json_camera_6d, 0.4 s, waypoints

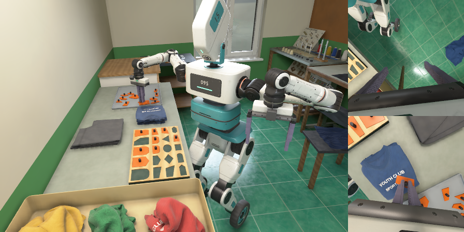R -227 -112 1627, 4 88 47, -84 -22 49, 13. L 355 105 883, 5 89 46, 92 15 -37, 128. Base. Camera 1529, -4 -89 -46
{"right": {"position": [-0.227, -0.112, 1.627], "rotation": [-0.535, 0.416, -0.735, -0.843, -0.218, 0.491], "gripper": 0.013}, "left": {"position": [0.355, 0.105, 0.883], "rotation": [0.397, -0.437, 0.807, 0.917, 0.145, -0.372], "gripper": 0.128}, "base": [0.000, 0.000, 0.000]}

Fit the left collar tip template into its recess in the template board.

{"right": {"position": [-0.198, -0.043, 1.492], "rotation": [-0.678, 0.361, -0.640, -0.734, -0.284, 0.617], "gripper": 0.007}, "left": {"position": [0.355, 0.105, 0.882], "rotation": [0.396, -0.438, 0.807, 0.917, 0.146, -0.371], "gripper": 0.128}, "base": [0.000, 0.000, 0.000]}
